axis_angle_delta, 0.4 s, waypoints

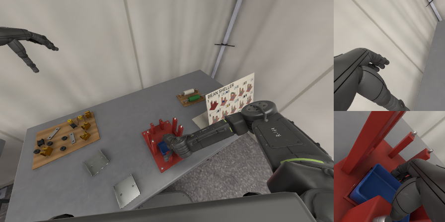R 398 -34 774, 2 1 -100, 90 44 2, 65, tips 13 1 104, 17 78 106, 3 78 105, -10 78 102, -23 77 91. L 543 361 1228, 27 -10 -96, -90 32 -29, 81, tips 13 10 103, 18 -89 104, 3 -90 105, -11 -90 102, -24 -88 86. Base. Camera 130 -6 1406, 64 -6 -77, -9 -100 0

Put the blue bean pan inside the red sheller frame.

right position: 0.0 0.0 -0.1; rotation: -0.29 -0.95 0.10 0.1; gripper: 6.9; thumb: 0.0 -0.2 0.0; index: 0.0 0.3 0.0; middle: 0.0 0.3 0.0; ring: 0.0 0.3 0.0; little: 0.0 0.3 -0.1
left position: 0.0 0.0 0.0
base: 0.0 0.0 0.0
